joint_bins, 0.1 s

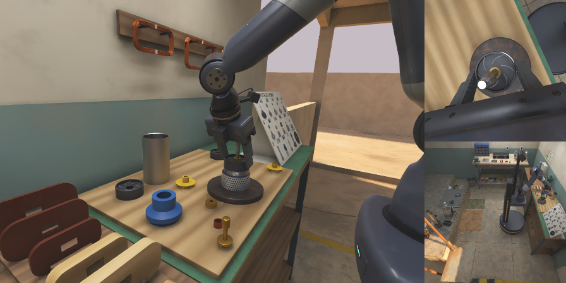R joints -13 35 95 -25 63 -53, 455 5 103, -7 -41 -91, -98 18 0, 65. Torso joints 492. Base. Camera 237 497 281, 50 -83 -25, -85 -52 4

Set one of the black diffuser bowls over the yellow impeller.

128 128 128 128 128 128 176 128 128 128 128
